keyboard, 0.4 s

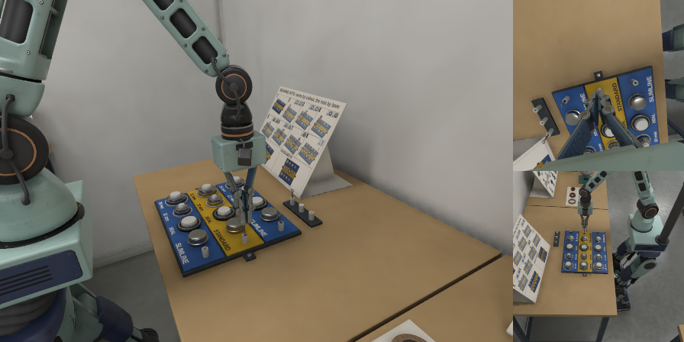R -48 358 575, -1 100 0, -90 -1 -45, 2. Base. Camera 435, -2 40 91, 100 6 0

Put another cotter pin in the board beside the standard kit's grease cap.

> f17 e1 x2
